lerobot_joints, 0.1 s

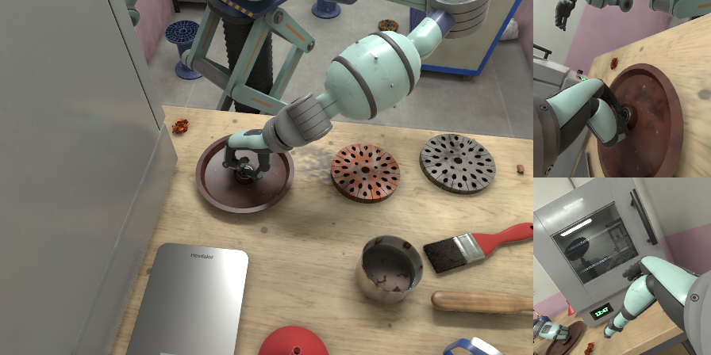R joints 28 23 0 139 -116 74 -117, 445 -87 224, 5 93 -36, 96 5 27, 96, tips 15 -12 123, 21 106 124, 4 106 125, -13 107 122. L joints 35 102 -51 117 -49 41 86, 417 408 13, 40 4 -92, -16 99 -3, 0, tips 17 -35 105, 19 -56 106, 6 -44 73, -10 -40 64. Torso joints 350. Camera 685 761 650, -39 -41 -83, -70 72 -2
{"right_j1.pos": 27.8, "right_j2.pos": 22.6, "right_j3.pos": 0.0, "right_j4.pos": 139.0, "right_j5.pos": -115.9, "right_j6.pos": 74.2, "right_j7.pos": -117.4, "right_grip.pos": 100, "right_thumb_x.pos": 14.9, "right_thumb_y.pos": -12.0, "right_thumb_z.pos": 123.1, "right_index_x.pos": 21.1, "right_index_y.pos": 105.6, "right_index_z.pos": 124.2, "right_middle_x.pos": 3.9, "right_middle_y.pos": 106.3, "right_middle_z.pos": 125.3, "right_ring_x.pos": -12.6, "right_ring_y.pos": 106.7, "right_ring_z.pos": 121.6, "left_j1.pos": 35.4, "left_j2.pos": 102.1, "left_j3.pos": -50.6, "left_j4.pos": 116.6, "left_j5.pos": -48.6, "left_j6.pos": 40.7, "left_j7.pos": 86.3, "left_grip.pos": 0, "left_thumb_x.pos": 16.9, "left_thumb_y.pos": -35.0, "left_thumb_z.pos": 104.9, "left_index_x.pos": 18.8, "left_index_y.pos": -56.1, "left_index_z.pos": 105.9, "left_middle_x.pos": 6.3, "left_middle_y.pos": -44.1, "left_middle_z.pos": 72.9, "left_ring_x.pos": -9.8, "left_ring_y.pos": -40.3, "left_ring_z.pos": 64.5, "t1.pos": 350.1}

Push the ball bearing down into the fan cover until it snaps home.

{"right_j1.pos": 28.1, "right_j2.pos": 22.4, "right_j3.pos": -0.5, "right_j4.pos": 138.7, "right_j5.pos": -116.3, "right_j6.pos": 74.2, "right_j7.pos": -117.3, "right_grip.pos": 100, "right_thumb_x.pos": 14.9, "right_thumb_y.pos": -12.0, "right_thumb_z.pos": 123.1, "right_index_x.pos": 21.1, "right_index_y.pos": 105.6, "right_index_z.pos": 124.2, "right_middle_x.pos": 3.9, "right_middle_y.pos": 106.3, "right_middle_z.pos": 125.3, "right_ring_x.pos": -12.6, "right_ring_y.pos": 106.7, "right_ring_z.pos": 121.6, "left_j1.pos": 34.5, "left_j2.pos": 100.9, "left_j3.pos": -52.0, "left_j4.pos": 115.6, "left_j5.pos": -48.9, "left_j6.pos": 40.0, "left_j7.pos": 84.7, "left_grip.pos": 0, "left_thumb_x.pos": 17.5, "left_thumb_y.pos": -34.7, "left_thumb_z.pos": 105.8, "left_index_x.pos": 18.3, "left_index_y.pos": -56.3, "left_index_z.pos": 107.1, "left_middle_x.pos": 6.3, "left_middle_y.pos": -43.9, "left_middle_z.pos": 71.5, "left_ring_x.pos": -9.8, "left_ring_y.pos": -40.4, "left_ring_z.pos": 64.0, "t1.pos": 349.6}
